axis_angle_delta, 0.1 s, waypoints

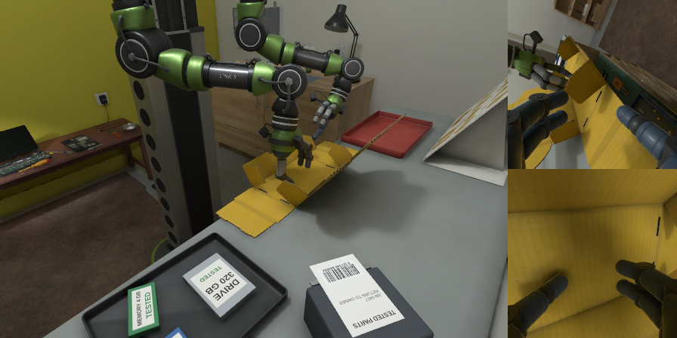R 429 -9 33, 5 40 -92, -4 92 39, 50, tips 0 -34 146, 12 32 146, -12 32 146. L 356 201 63, 11 -92 -37, -30 32 -90, 50, tips 0 34 146, 12 -33 147, -12 -33 147. Base. Camera 794 -556 435, -59 62 -52, 74 68 -3

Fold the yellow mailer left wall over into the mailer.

right position: -0.1 -0.1 -0.8; rotation: 0.68 0.67 0.30 0.9; gripper: 6.7; thumb: 0.0 -1.7 0.1; index: 0.0 0.0 0.0; middle: 0.0 0.0 0.0
left position: 0.4 1.8 -4.0; rotation: 0.21 -0.58 0.79 7.9; gripper: 5.0; thumb: 0.0 -0.1 0.0; index: 0.0 0.1 0.0; middle: 0.0 0.1 0.0
base: 0.0 0.1 0.0
